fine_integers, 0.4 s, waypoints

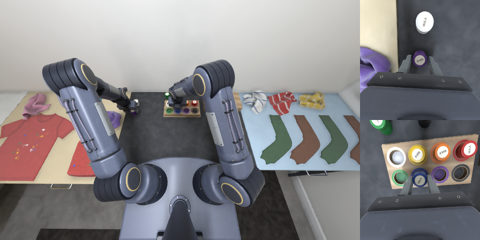R 532 16 865, 21 0 -98, -1 -100 0, 37. L 524 338 837, 21 -1 -98, -1 -100 0, 45. Base. Head 0 60. Camera 40 2 1552, 50 0 -87, 0 -100 0
53202,1641,86479,31234,-161,3368,3709,52421,33791,83730,31199,-178,3260,4508,0,0,0,8,10479

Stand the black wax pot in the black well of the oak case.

53180,1666,85293,31227,-158,3363,3348,52429,33826,83763,31238,-180,3234,3708,-15,-12,0,6,10478
